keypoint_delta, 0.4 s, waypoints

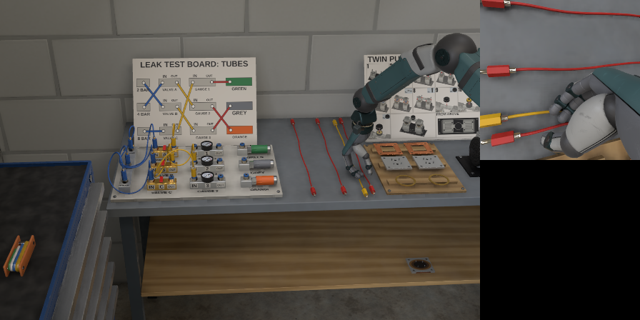R 389 971 1534, 44 80 -41, -58 60 55, 24, tips 15 26 124, 23 66 125, 7 65 125. Base. Camera 1797, 0 52 86, 100 0 0

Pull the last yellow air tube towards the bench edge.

R503503441503495498497501502t500500500i501502501m500503500 B500500500
